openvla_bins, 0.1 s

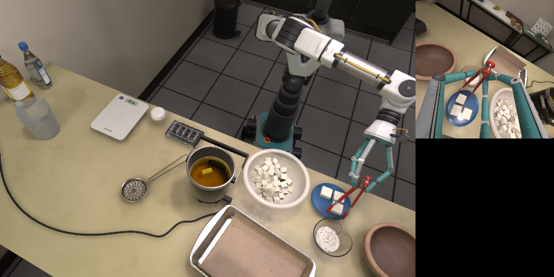R 451 140 901, -38 92 9, -89 -39 24, 14, tips 0 -29 199, 4 3 199, -4 4 199. Base. Camera 1040, 3 -57 -82

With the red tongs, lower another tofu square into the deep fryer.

128 128 128 128 128 128 27 128 128 128 127 128 128 129 128 128 128 128 128
